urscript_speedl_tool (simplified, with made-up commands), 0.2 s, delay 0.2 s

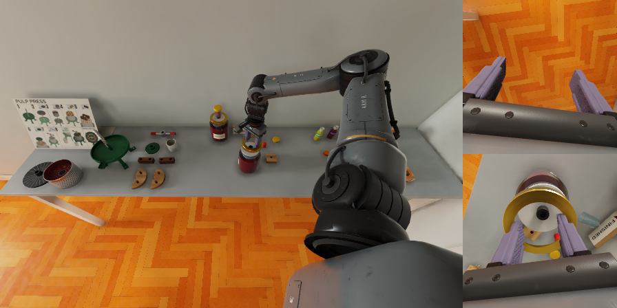R 101 651 550, 0 100 0, -69 0 72, 49. L -503 726 -239, -7 99 13, 30 -10 95, 94. Base. Head -68 54. Camera 876, 0 81 59, 100 0 0

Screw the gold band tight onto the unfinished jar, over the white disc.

right: speedl(in_tool([0.005, 0.002, 0.002, 0.00, 0.00, 0.00]), a=5)
right: rq_move(107)
left: speedl(in_tool([0.000, 0.000, 0.000, 0.00, 0.00, 0.00]), a=5)
left: rq_move(0)
set_base([0.000, 0.000, 0.00])
set_head([0.00, 0.00])
